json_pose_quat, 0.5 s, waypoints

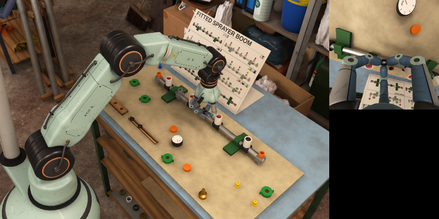R 551 -90 111, -1 0 -100, 18 98 0, 13, tips 0 -15 132, 13 7 132, -13 7 132. Base. Camera -193 -727 1104, 46 54 -71, 76 -65 0
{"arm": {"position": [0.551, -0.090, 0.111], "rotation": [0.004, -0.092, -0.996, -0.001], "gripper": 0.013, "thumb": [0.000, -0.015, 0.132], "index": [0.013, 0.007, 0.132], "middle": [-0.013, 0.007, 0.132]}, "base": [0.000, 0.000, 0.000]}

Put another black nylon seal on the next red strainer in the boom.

{"arm": {"position": [0.599, -0.123, 0.114], "rotation": [0.000, -0.092, -0.996, 0.001], "gripper": 0.000, "thumb": [0.000, -0.013, 0.130], "index": [0.010, 0.006, 0.130], "middle": [-0.010, 0.005, 0.130]}, "base": [-0.001, 0.000, 0.000]}
